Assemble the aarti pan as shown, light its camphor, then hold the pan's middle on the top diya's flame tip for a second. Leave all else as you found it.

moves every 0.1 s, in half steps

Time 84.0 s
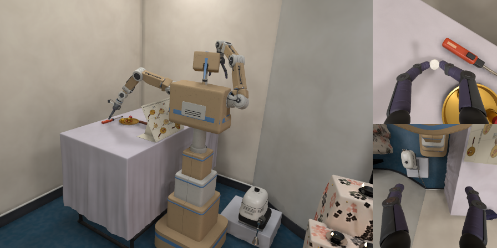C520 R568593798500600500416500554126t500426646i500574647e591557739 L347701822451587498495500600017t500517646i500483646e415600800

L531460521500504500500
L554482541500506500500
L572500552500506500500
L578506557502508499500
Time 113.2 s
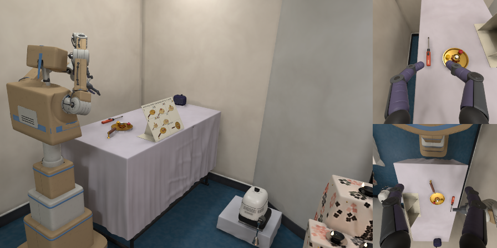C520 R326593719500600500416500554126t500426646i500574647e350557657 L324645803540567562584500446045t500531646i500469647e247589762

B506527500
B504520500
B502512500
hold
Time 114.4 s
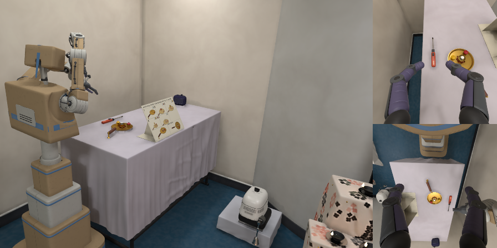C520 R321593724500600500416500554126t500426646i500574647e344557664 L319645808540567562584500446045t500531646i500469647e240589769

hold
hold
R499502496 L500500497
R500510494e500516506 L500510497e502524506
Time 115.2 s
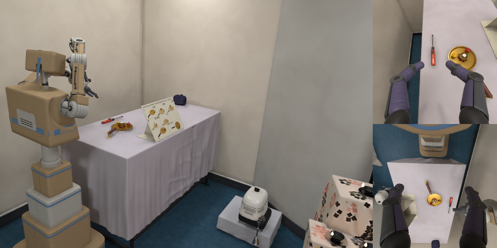C520 R321601724500600500416500554126t500426646i500574647e344564664 L319653808540567562584500446045t500531646i500469647e240600770

R503544495e503542503 L500544494e502556506
R500540494e501546504 L502540496e502554506
R500542494e501546504 L502542496e502554506
R502540496e501546507 L500540497e501552504
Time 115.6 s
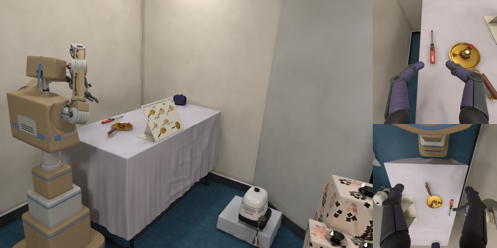C520 R321612724500600500416500554126t500426646i500574647e344573663 L319664808540567562584500446045t500531646i500469647e240611771

R502540496e502546509 L500538497e501552504
R502542496e501546507 L500538497e501552504
R502540496e501546507 L500538497e503552503
R502542496e502546506 L499540496e504552505
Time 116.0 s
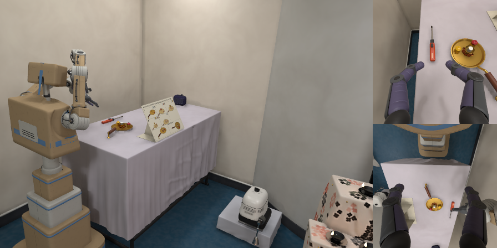C520 R321621724500600500416500554126t500426646i500574647e344582663 L319673808540567562584500446045t500531646i500469647e240622772

R500540494e501546507 L500540494e504552505
R500540494e501546507 L502542496e504554505
R500542494e501548507 L502542496e504556505
R500544497e501548507 L500540497e504556505
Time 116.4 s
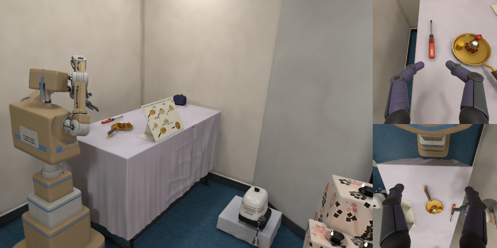C520 R321629724500600500416500554126t500426646i500574647e345591663 L319682808540567562584500446045t500531646i500469647e241633773

R500538497e501548507 L500534497e504552505
R500526494e501546510 L500524497e504544505
R500514494e501532510 L500514494e504532502
hold
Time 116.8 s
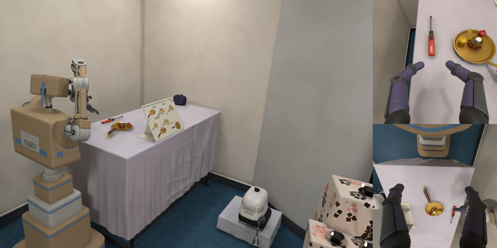C520 R321635724500600500416500554126t500426646i500574647e345600664 L319688808540567562584500446045t500531646i500469647e241642774

hold
L500498497
hold
hold
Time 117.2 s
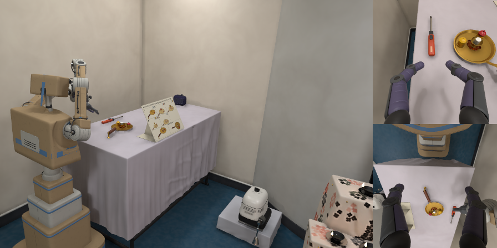C520 R321635724500600500416500554126t500426646i500574647e345599664 L319687808540567562584500446045t500531646i500469647e241642774

L506506510e503500500
L515514527498500501500e507498499
L526524549495500504500e517492496
L534530563494500502500e527504498
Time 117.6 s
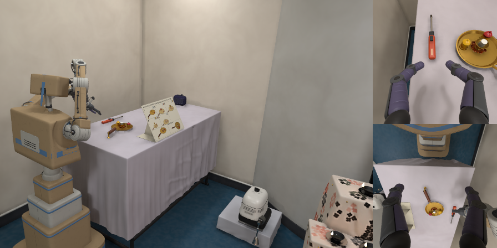C520 R321635724500600500416500554126t500426646i500574647e345599664 L323692816539569561584500446045t500531646i500469647e243641773

L537534574494500502500
L536536572495500504500
L539536575495502504500
L536536572497502503500
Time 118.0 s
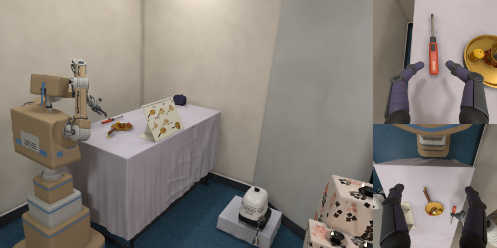C520 R321635724500600500416500554126t500426646i500574647e344599664 L331700832537574557584500446045t500531646i500469647e254645772

L530530559498500501500
L520522538498500501500
L511516519
L503510503
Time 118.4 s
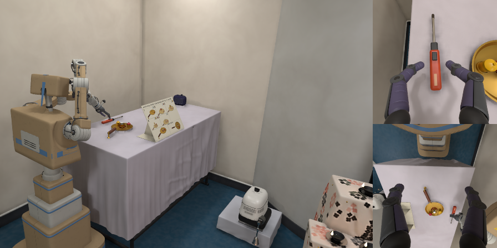C520 R321635724500600500416500554126t500426646i500574647e344599664 L335705839536575556584500446045t500531646i500469647e265649769

L499506496
L499504496
hold
hold
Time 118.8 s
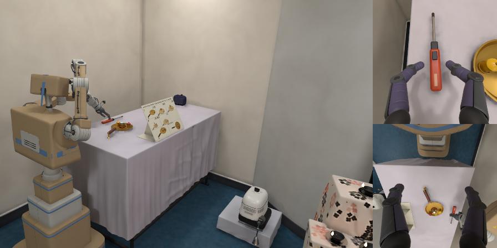C520 R321635724500600500416500554126t500426646i500574647e344599664 L335707839536575556584500446045t500531646i500469647e264650770

hold
L499512496
L498526494500498500500
L498532494
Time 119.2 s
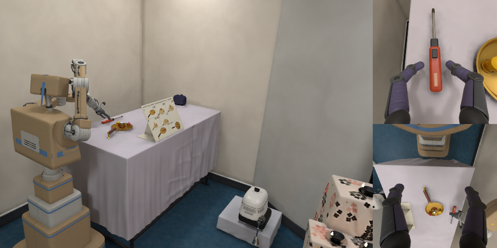C520 R321635724500600500416500554126t500426646i500574647e344599664 L335711839535575556584500447045t500531646i500469647e264652770

L500526494
L500522494
L499520496
L499510496
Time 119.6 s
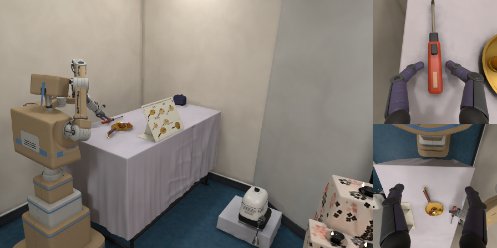C520 R321635724500600500416500554126t500426646i500574647e344599664 L335715839535575556585500447045t500531646i500469647e264655771

hold
hold
Lt500495500i500506500
Lt500488500i500512500
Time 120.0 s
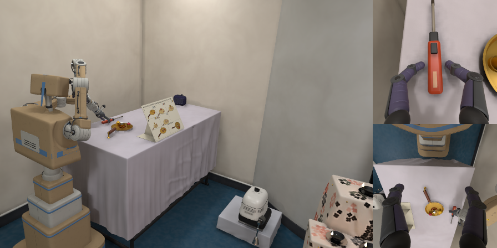C520 R321635724500600500416500554126t500426646i500574647e344599664 L335716839536575556585500447039t500528646i500472647e264655771

Lt500488500i500512500
Lt500488500i500512500
Lt500496498i500509497
Lt500486493i500525488
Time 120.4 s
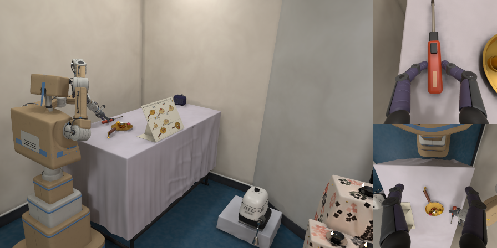C520 R321635724500600500416500554126t500426646i500574647e344599664 L335716839535575556585500447025t500521646i500479647e264655771

Lt500476487i500538478
Lt500472486i500538478
Lt500471486i500538478
hold
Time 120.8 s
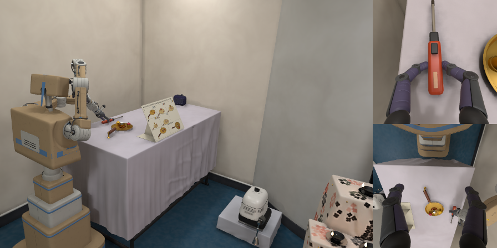C520 R321635724500600500416500554126t500426646i500574647e344599664 L335716839535575556585500447023t500520645i500481646e264655771

hold
hold
hold
hold
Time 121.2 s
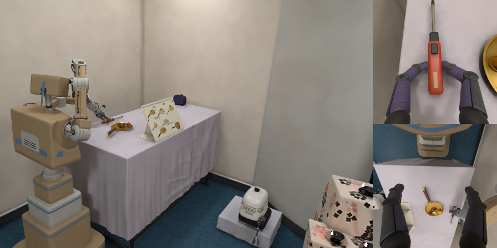C520 R321635724500600500416500554126t500426646i500574647e344599664 L335716839535575556585500447023t500520645i500481646e264655771

L497496497
hold
hold
hold
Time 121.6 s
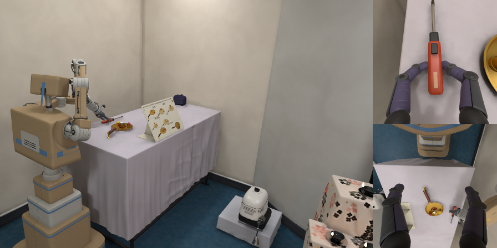C520 R321635724500600500416500554126t500426646i500574647e344599664 L335716839536575556585500447023t500520645i500481646e264655771

L500480497
R502500496t500505500i500494500 L499460496
R507508505502504506500t500512500i500488500 L500438494
R514518519506508513500t500511500i500489500 L499426493
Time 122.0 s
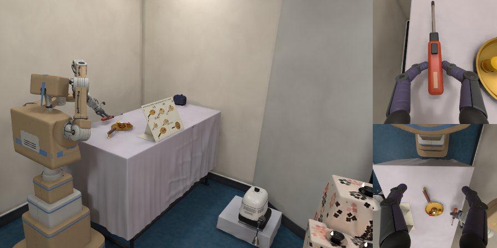C520 R322637725497600501417497556113t500435646i500564647e345599664 L335707839536574556584500447023t500520645i500481646e264651770

R527538540513514524500t500509499i500490499 L501420489499502498500
R534554558519520534500t500507500i500489500 L500428476496504498500
R541562568523524538500t500506500i500489500 L498444446486512496500
R542562570526526539500t500506500i500488500e578506501 L496466413476520494500
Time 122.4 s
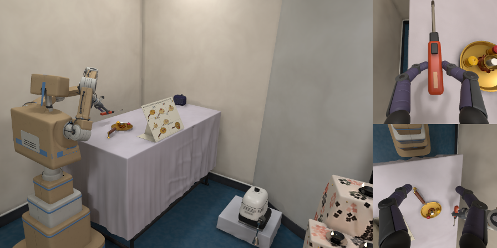C520 R329648739475596515430471565091t500444646i500551647e356598663 L335694831541577549581494442023t500520645i500481646e261643769

R542566572528528539500t500506500i500489500e595516505 L493474395472524492500
R545568570530528535500t500507500i500489500e604530513 L492478387469524492500
R543568571532530533500t500508500i500488500e606544519 L494480386468524493500
R542566570533530532500t500508500i500488500e596554520 L496480389468522493500e466492503
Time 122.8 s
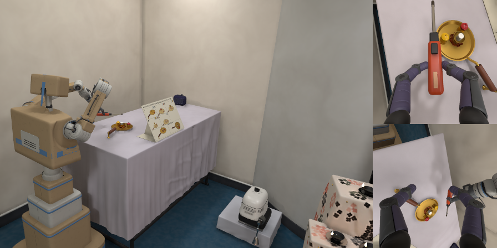C520 R336661753458583537452445568071t500452646i500539647e377604665 L334691811550582528571479433023t500520645i500481646e249640772

R542566570535530531500t500508500i500495500e591566522 L496480389467522492500e470494502
R540568571536532532500t500508500i500495500e587580527 L495482390467522492500
R539566569536532529500t500511500 L496486413473516494500
R535562565535530525500t500503500i500492499 L499490440480510496500
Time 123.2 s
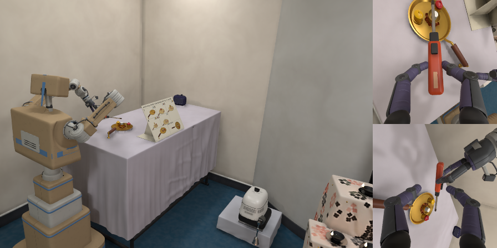C520 R345677771454558567484420558050t500465646i500531647e394619670 L333687789557582502560460430023t500520645i500481646e242640773

R526546549527524519500t500511498i500480495 L499494469489506499500
R516530531519516513500t500504499i500496499
R507512515511508506500t500502500i500507501 L498498494
R501502502
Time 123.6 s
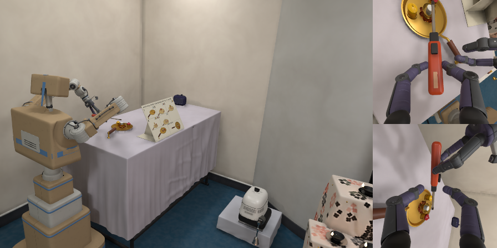C520 R348683777457547577495413550038t500469645i500524645e399629674 L333687786557582498558458430023t500520645i500481646e242640773

hold
hold
hold
hold
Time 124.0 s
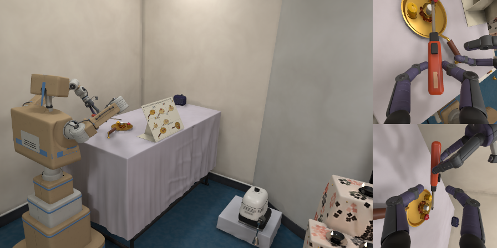C520 R348683777457546577495413549046t500468646i500531646e399629674 L333687786557582498558458430023t500520645i500481646e242640773

hold
hold
hold
hold
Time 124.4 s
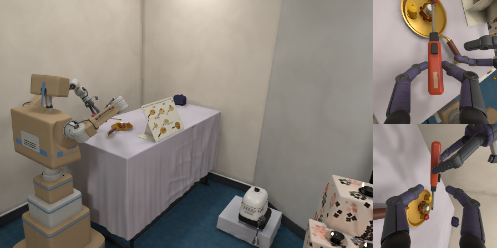C520 R348683777457546577495413549046t500468646i500531646e399629674 L333687786557582498558458430023t500520645i500481646e242640773

hold
hold
hold
hold
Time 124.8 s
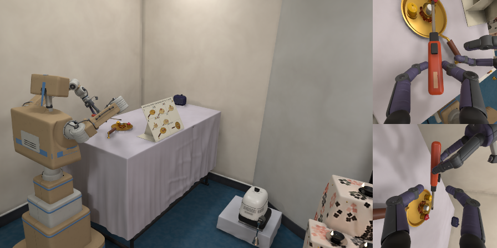C520 R348683777457546577495413549046t500468646i500531646e399629674 L333687786557582498558458430023t500520645i500481646e242640773

hold
R499494496
hold
hold
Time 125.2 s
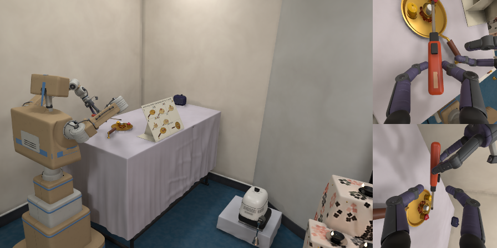C520 R348682777457546577495413549046t500468646i500531646e399629674 L333687786557582498558458430023t500520645i500481646e242640773

hold
R494504508
R486510520500502503500
R478516530
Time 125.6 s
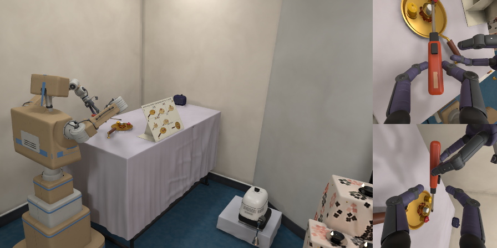C520 R346684781457546578497413550046t500468646i500531646e398631676 L333687786557582498558458430023t500520645i500481646e242640773

R475520535500502503500i500499500e470522539
R479518531t500504499i500494499
R483514526t500500501i500499500
R487510519t500505500i500493499
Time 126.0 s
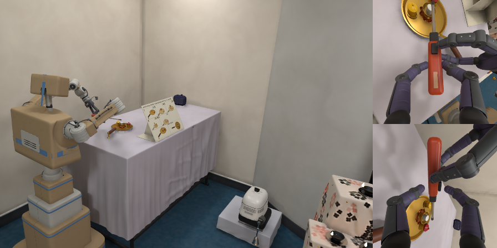C520 R342688787457546578498413550041t500470646i500528646e393635683 L333687786557582498558458430023t500520645i500481646e242640773

R489508515t500500501i500501501
R492504507
L500496497
Rt500499500
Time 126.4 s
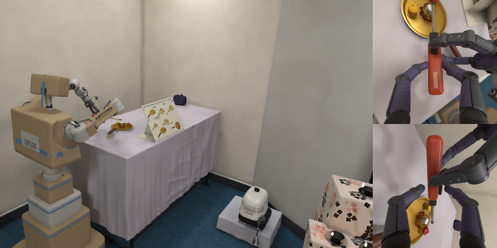C520 R341689789457546578498413550041t500471647i500528647e391637685 L333687786557582498558458430023t500520645i500481646e242640773

Rt500507500i500493500
Rt500513500i500487500
Rt500513500i500487500
Rt500503499i500495499
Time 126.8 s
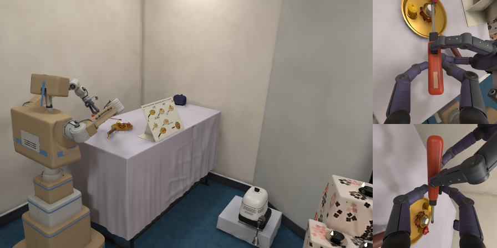C520 R341689789457546578498413550026t500479647i500522648e391637685 L333687786557582498558458430023t500520645i500481646e242640773

Rt500512494i500480491
Rt500523488i500466481
Rt500529485i500461476
Rt500527486i500463478
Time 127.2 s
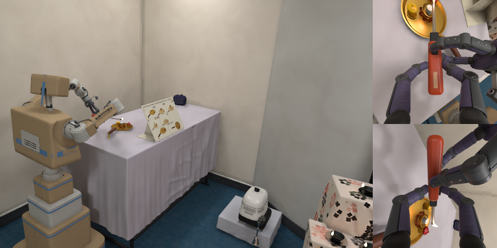C520 R341689789457546578498413550020t500481645i500518645e391637685 L333687786557582498558458430023t500520645i500481646e242640773

Rt500527487i500463479
L500498497500500500500
hold
hold
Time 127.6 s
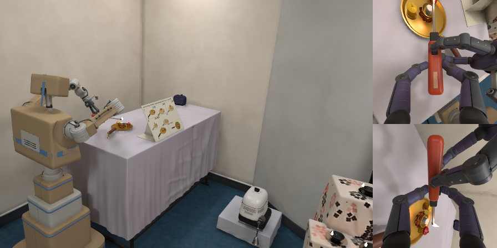C520 R341689789457546578498413550019t500482645i500518645e391637685 L333687786557582498558458430023t500520645i500481646e242640773

R502502499 L499506498
R503510500 L500514500
R501516502 L498518501
R501516502 L498520501
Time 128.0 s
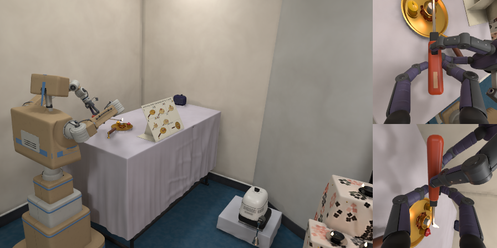C520 R341693790457546578498413550019t500482645i500518645e391639686 L333690787557582498558458430023t500520645i500481646e242642774

R502516499 L499518498
R502514496 L499516496
L499510496
hold
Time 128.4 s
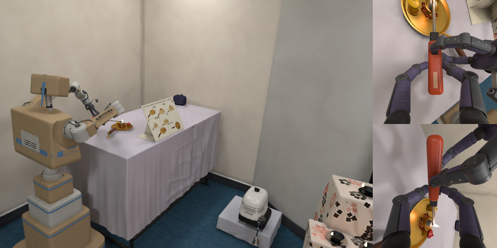C520 R341696790457546578497413550019t500482645i500518645e391641687 L333693787557582498558458430023t500521645i500481646e241644774

hold
hold
hold
hold
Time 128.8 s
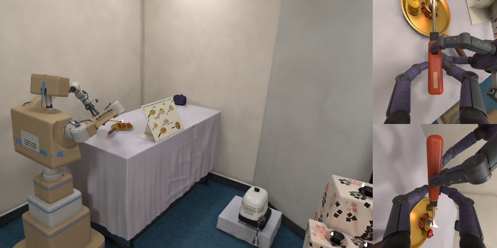C520 R341696790457546578497413550019t500482645i500518645e391641687 L333693787557582498558458430023t500521645i500481646e241644775

hold
R502496496
hold
hold
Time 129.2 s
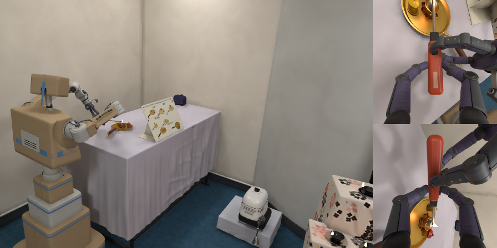C520 R341696790457546578497413550019t500482645i500518645e391641687 L333693787557582498558458430023t500521645i500481646e241644775

hold
hold
hold
hold
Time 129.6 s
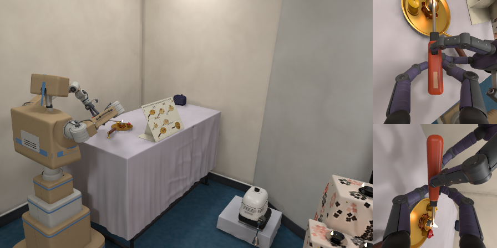C520 R341696790457546578498413550019t500482645i500518645e391641687 L333693787557582498558458430023t500521645i500481646e241644775

hold
hold
hold
hold
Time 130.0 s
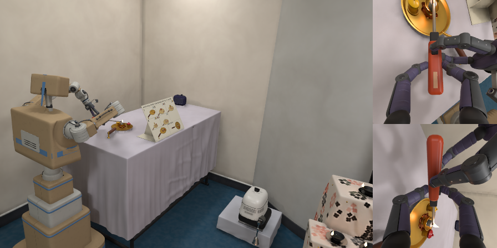C520 R341696790457546578498413550019t500482645i500518645e391641687 L333693787557582498558458430023t500521645i500481646e241644775

hold
R500494494 L498496494
R498494491 L496496493
R498494491 L495496491
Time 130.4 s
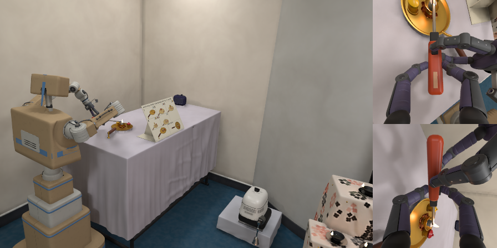C520 R340695790457546578498413550019t500482645i500518645e391641687 L333693786557582498558458430023t500520645i500481646e241644775

R496494493 L493496492
hold
hold
R502496496 L499498496
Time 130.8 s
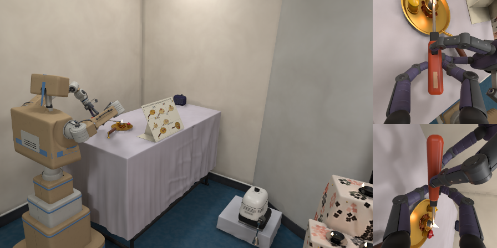C520 R340695789457546578498413550019t500482645i500518645e391641686 L332693786557582498558458430023t500520645i500481646e240644775

hold
hold
hold
hold
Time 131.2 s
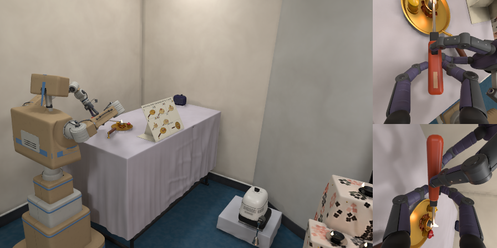C520 R340695789457546578498413550019t500482645i500518645e391641686 L332693786557582498558458430023t500520645i500481646e240644775

hold
hold
hold
hold
